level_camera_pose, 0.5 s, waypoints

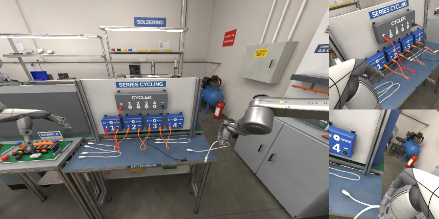R 283 396 435, -20 98 4, 23 1 97, 0, tips 19 44 122, 20 55 123, 7 48 68, -11 47 60. L -435 281 334, 33 94 -10, -26 -1 -96, 104, tips 9 10 133, 25 -112 135, 6 -113 135, -11 -113 131. Base. Camera 1340, 0 44 90, 100 0 0
R571599359480598504523501597000t500500500i500500500m500500500r500500500 L391570333533594490474499404104t500500500i500500500m500500500r500500500 B500500500

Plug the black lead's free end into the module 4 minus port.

Rt501511496i501491495
